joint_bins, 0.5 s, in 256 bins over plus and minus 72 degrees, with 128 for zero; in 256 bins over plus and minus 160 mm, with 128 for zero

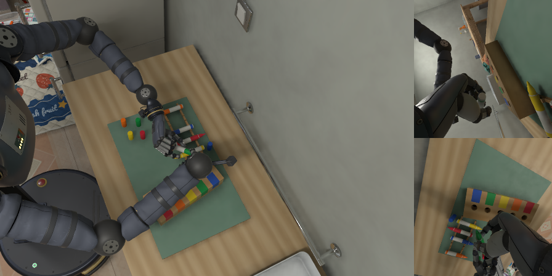R joints 54 12 -42 69 63 -95 124, 602 -6 161, -8 87 -48, 1 -49 -87, 5, tips 15 32 124, 16 60 125, 7 45 63, -10 43 56, -22 42 50. L joints 49 43 -76 95 -46 17 25, 564 27 135, 81 -47 -35, 50 87 -2, 16, tips 15 -25 125, 15 -69 126, 6 -44 74, -10 -40 66, -22 -39 59. Torso joints 695. Base. Camera 491 -528 1302, 13 45 -88, 99 -12 9

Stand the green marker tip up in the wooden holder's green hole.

129 136 122 143 114 136 118 0 128 128 128 128 128 128 128 128 128 128 128 128 128 128 128 94 143 154 153 147 110 136 42 128 128 128 128 128 128 128 128 128 128 128 128 128 128 128 127 128 128 128
